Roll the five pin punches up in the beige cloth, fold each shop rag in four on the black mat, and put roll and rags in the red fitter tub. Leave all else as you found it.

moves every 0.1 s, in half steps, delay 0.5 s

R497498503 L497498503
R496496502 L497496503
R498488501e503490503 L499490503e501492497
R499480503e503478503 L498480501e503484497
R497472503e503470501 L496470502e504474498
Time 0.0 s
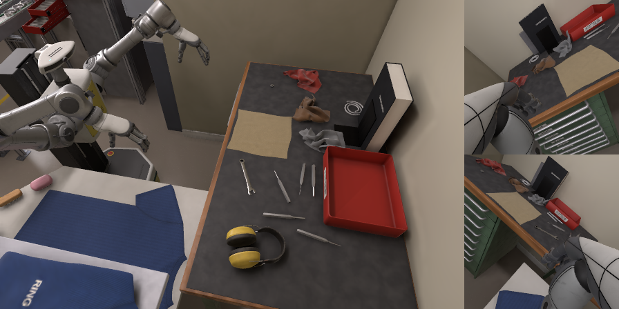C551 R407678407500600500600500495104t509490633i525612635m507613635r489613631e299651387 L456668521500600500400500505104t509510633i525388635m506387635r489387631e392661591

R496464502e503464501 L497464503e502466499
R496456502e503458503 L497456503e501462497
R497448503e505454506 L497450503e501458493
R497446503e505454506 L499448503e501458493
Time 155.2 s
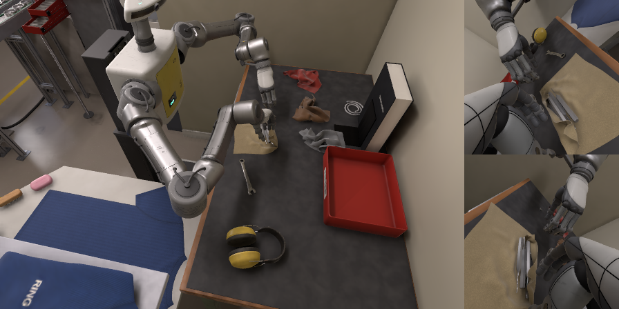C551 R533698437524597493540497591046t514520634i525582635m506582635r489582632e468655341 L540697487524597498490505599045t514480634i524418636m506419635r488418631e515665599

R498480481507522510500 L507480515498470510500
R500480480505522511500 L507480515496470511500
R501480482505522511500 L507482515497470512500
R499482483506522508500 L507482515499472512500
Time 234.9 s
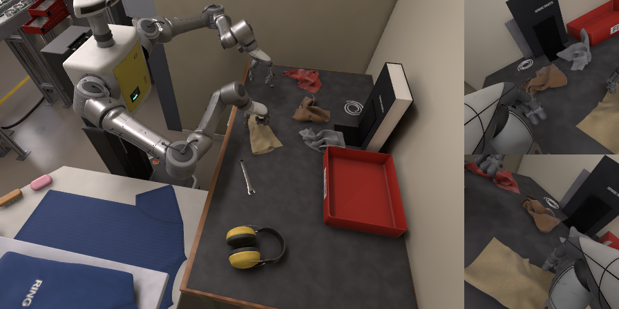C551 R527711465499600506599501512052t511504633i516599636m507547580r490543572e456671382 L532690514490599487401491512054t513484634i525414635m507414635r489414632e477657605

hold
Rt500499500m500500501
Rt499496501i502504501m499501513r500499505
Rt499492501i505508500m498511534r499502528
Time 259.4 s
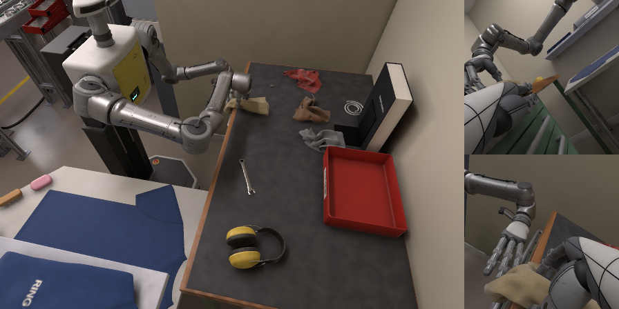C551 R509718508492600502526500597046t514520634i524582635m507582635r489580631e467666404 L490750529501577436498564577038t531395601i529348608m505334610r481344605e407735593

Rt501508499 L497498488e500508487
Rt501508499 L494498487e500508487
Rt501508499 L496498486
Rt501508499 L497498488
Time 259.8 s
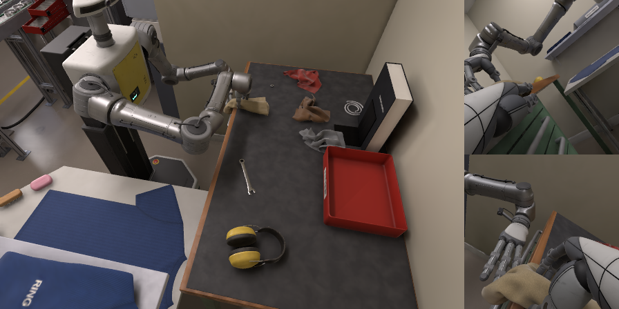C551 R509718508492600502526500597046t514520634i524582635m507582635r489580631e467666404 L489750527501577436498564577038t531395601i529348608m505334610r481344605e407736592

Rt501508499 L497498488
Rt501508499 L494498487
Rt501508499 L496498486
Rt501508499 L497498488
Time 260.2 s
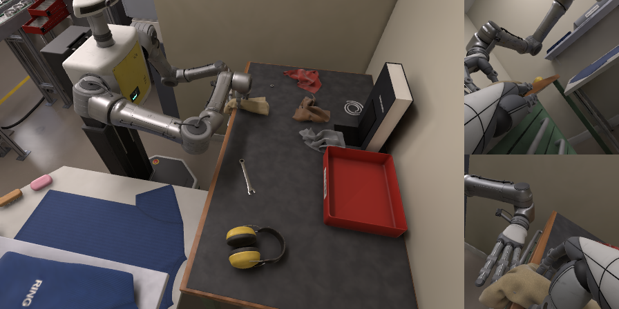C551 R509718508492600502526500597046t514520634i524582635m507582635r489580631e467666404 L489750524501577436498564577038t531395601i529348608m505334610r481344605e406737590

Rt501508499 L497498488
Rt501508499 L496498486
Rt501508499 L496498486
Rt501508499 L497498488
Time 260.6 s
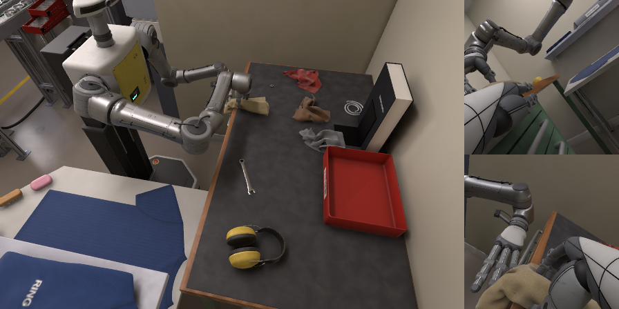C551 R509718508492600502526500597046t514520634i524582635m507582635r489580631e467666404 L488750522501577436498564577038t531395601i529348608m505334610r481344605e406738589

Rt501508499 L497498488
Rt501508499 L495498489
Rt501508499 L495498489
Rt501508499 L495500489
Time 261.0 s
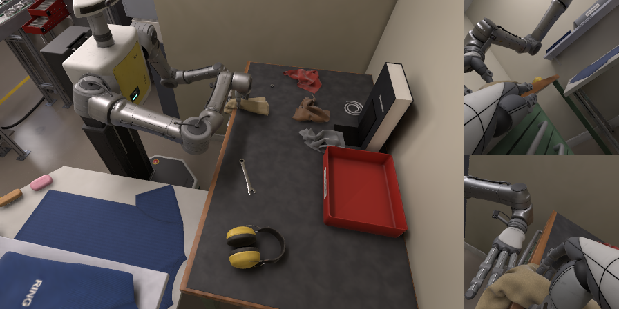C551 R509718508492600502526500597046t514520634i524582635m507582635r489580631e467666404 L488750519501577436498564577038t531395601i529348608m505334610r481344605e406738588

Rt501508499
Rt501508499 L499498498
Rt501508499
Rt501508499
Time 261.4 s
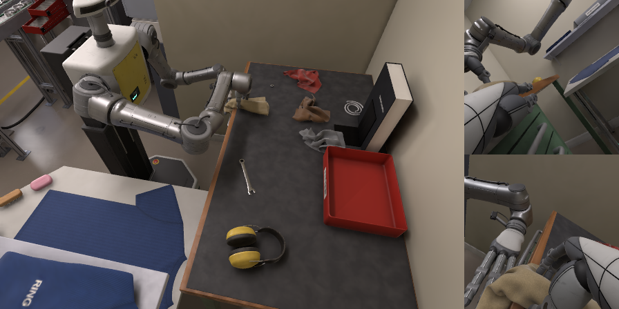C551 R509718508492600502526500597046t514520634i524582635m507582635r489580631e467666404 L488749517501577436498564577038t531395601i529348608m505334610r481344605e406739587

Rt501508499
R495502498500498500500t501508499
R491502500t501508499
R489502501t501508499
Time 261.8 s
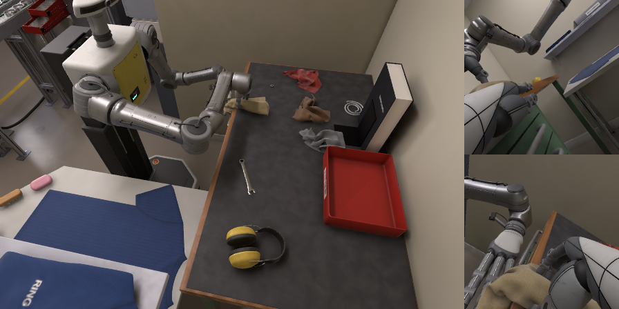C551 R509718508492600502526500597046t514520634i524582635m507582635r489580631e467666404 L488750516501577436498564577038t531395601i529348608m505334610r481344605e406739587

R487502500t501508499
R485502500t501508499
R485502500500498500500t501508499
R486504502t501508499
R486504502t501508499
